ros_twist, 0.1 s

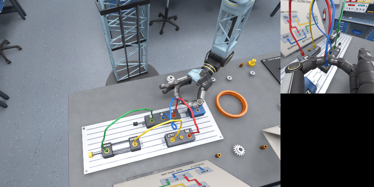R 656 17 128, 35 -85 -39, -92 -39 2, 4, tips 0 -16 158, 30 105 172, 0 11 160, -30 95 176. Base. Camera 906 -273 781, -48 18 -86, 37 93 -2

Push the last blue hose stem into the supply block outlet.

twist: {linear: {x: 0.099, y: 0.198, z: -0.018}, angular: {x: -0.44, y: -0.20, z: -0.24}}
gripper: {position: 0.000}
thumb: {thumb_x: 0.000, thumb_y: 0.000, thumb_z: 0.000}
index: {index_x: 0.000, index_y: 0.000, index_z: 0.000}
middle: {middle_x: 0.000, middle_y: 0.000, middle_z: 0.000}
ring: {ring_x: 0.000, ring_y: 0.000, ring_z: 0.000}
cmd_vel: {linear: {x: 0.000, y: 0.000}, angular: {z: 0.00}}
